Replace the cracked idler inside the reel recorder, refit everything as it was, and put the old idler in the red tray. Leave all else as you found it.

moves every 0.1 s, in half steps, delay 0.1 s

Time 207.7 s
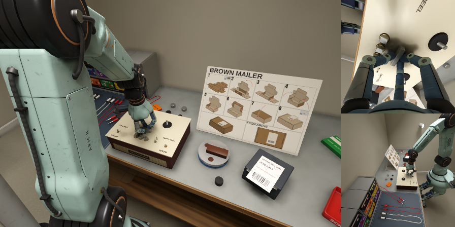C541 R464630382504600506544493590012t500482646i509509643m494509645e455510313

R508462507500518503500t500493500i510503502m486504501
R518474519500536503500t500499501i507502502m492501501
R532486536500564503500
R543494550501586504500i503501501m498500501
R551498557501600504500
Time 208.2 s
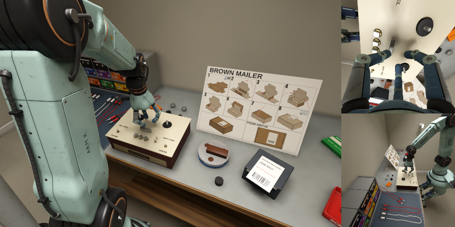C541 R468622388503600505573494568034t500474647i521513646m479513646e457511316

R552500558501606504500
R550504560501606504500
R552506558501604504500
R552508558500604503500
R551508557500604503500
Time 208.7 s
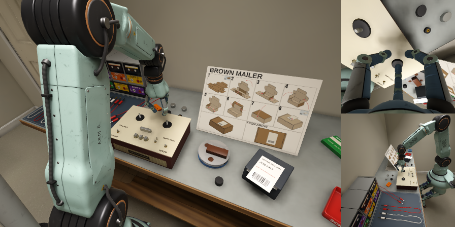C541 R482622404501600502597499477035t500474647i522513646m478513647e463519332

R552512558501606502500
R550516560500604500500
R548524557498600501500
R544530552498594501500
R536538538500572500500
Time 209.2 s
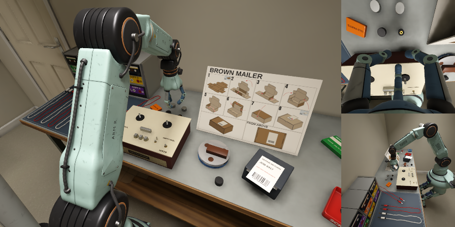C541 R496627420500600500537500407035t500474647i522513646m478513647e470531347

R522546524502546499500
R509560511502522499500
R502566503
R500556500
R499538498500500500500
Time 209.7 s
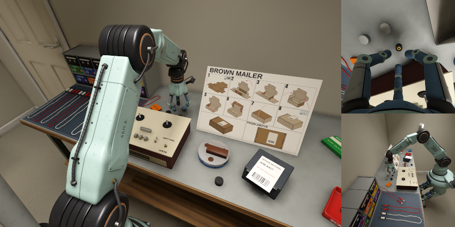C541 R500642425500600500508500400035t500474647i522513646m478513647e474539354

R499518498
hold
hold
hold
R502512499
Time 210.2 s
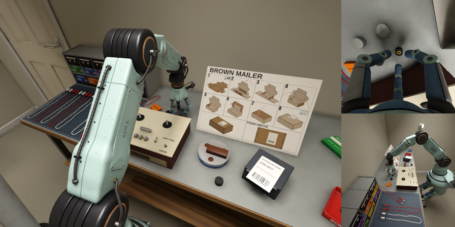C541 R500645424500600500508500400035t500474647i522513646m478513647e474540354

R500524497
R500532497
R500530500
R500526500
R500518500
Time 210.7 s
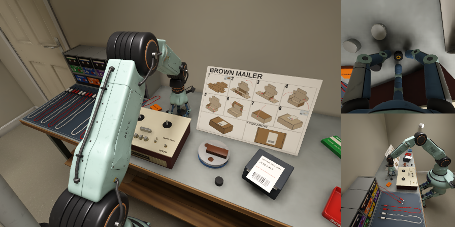C541 R500653424500600500508500400035t500474647i522513646m478513647e475543357

R500508500
hold
R500502500
hold
Rt500505500i496497500m505497500
hold
R503502500t500506500m505497500
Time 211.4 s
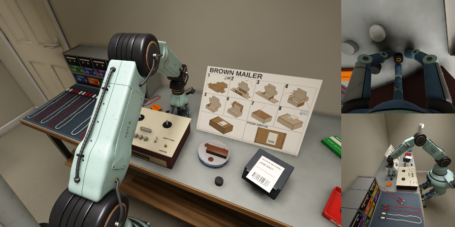C541 R500654424500600500508500400029t500478647i520511647m481512647e475543357

Rt500506500i496498500m505497500
Rt500505500i496498500m505497500
Rt500506500i496498500m505497500
Rt500506500i496498500m505497500
Rt500503498i496498498m505497497
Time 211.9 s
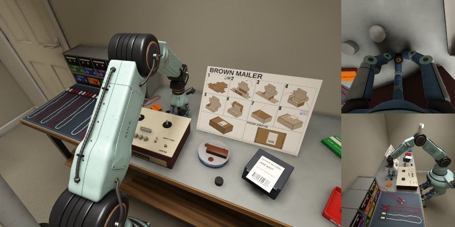C541 R500653424500600500508500400018t500484648i516509647m485509648e475543357

Rt500508495i489494494m511493493
Rt500513493i483490490m517489489
R500498500t500514493i483490490m518489489
R500478500m517490490
R500450500
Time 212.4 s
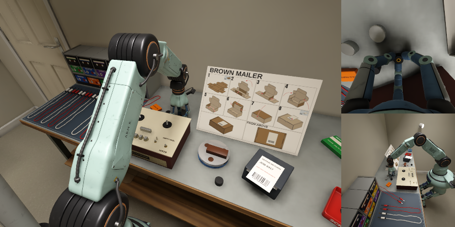C541 R500652424500600500508500400016t500485646i515508646m487508646e475542356

R500420500
R500398500
R495402491500498500500
R490418478500494500500
R474432449500486500500
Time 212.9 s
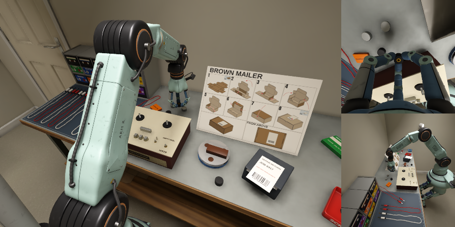C541 R499629422500600501510501400016t500485646i515508646m487508646e471532347

R461448419497478500500
R453466399497474500500
R449480392498472501500
R448490390498470501500
R447498389498470501500
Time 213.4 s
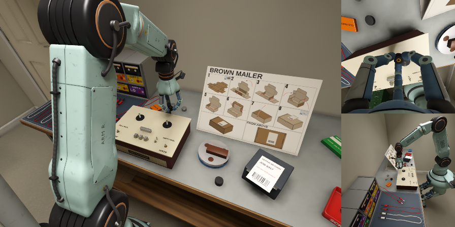C541 R487620396500600501533501406016t500485646i515508646m487508646e462515324

R446504387498470501500
R448510390498472501500
R455514405498476501500
R464516423498480501500
R477520452498486501500
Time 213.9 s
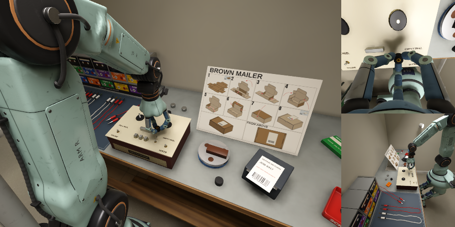C541 R475623369500600501555501416016t500485646i515508646m487508646e454508303

R488522476
R497514493
hold
hold
R500500500500498500500
hold
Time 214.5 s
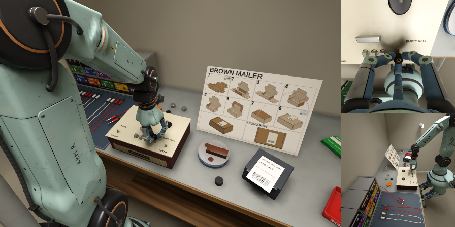C541 R473626365500600500557500418016t500485646i515508646m487508646e454508302

R500504500
R501510502
R501514502
R500514500
R500512500
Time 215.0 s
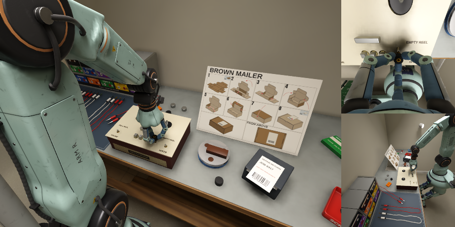C541 R473628366500600500558500418016t500485646i515508646m487508646e455508304

hold
hold
hold
R500504500
R500508500
